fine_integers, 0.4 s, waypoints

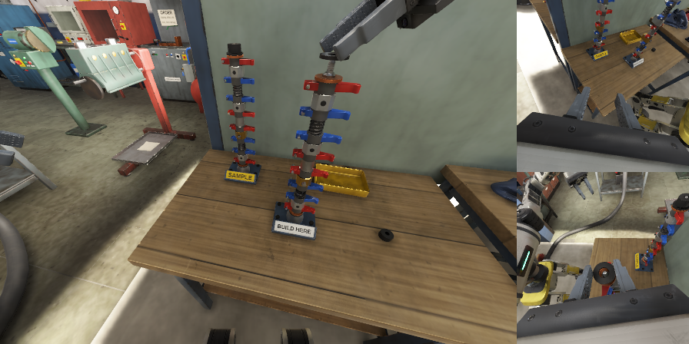R 411 -106 420, -6 76 -64, 100 9 0, 38. L 337 373 304, 44 -63 -64, -82 -57 0, 46. Base. Head 0 42. Camera 124 0 445, 75 0 -66, 0 -100 0
41116,-10613,41969,-16156,-17675,-7559,3825,33691,37258,30392,22522,-11783,10466,4595,0,0,0,0,7269

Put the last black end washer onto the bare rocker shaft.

41188,-10605,39741,-16155,-17661,-7566,5625,33700,37251,30389,22524,-11782,10464,4595,0,2,1,0,7248
